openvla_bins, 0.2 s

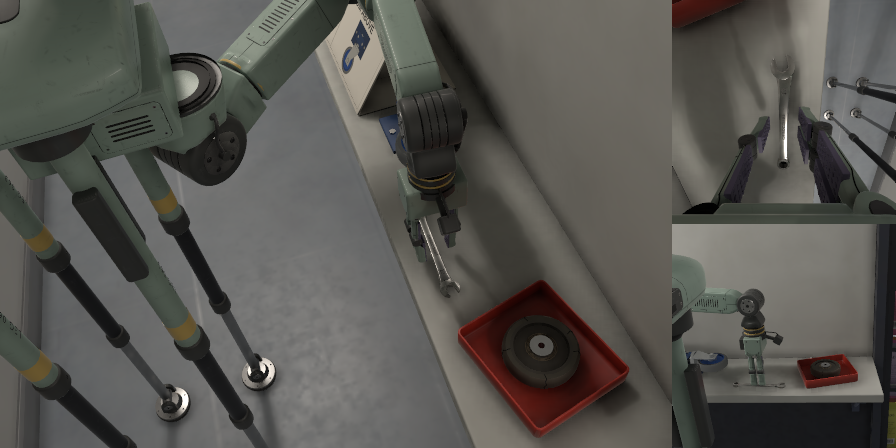R 147 24 1010, 14 61 78, -97 25 -3, 36. Camera 863, -13 -61 -78

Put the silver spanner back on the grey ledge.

130 134 135 128 128 129 76
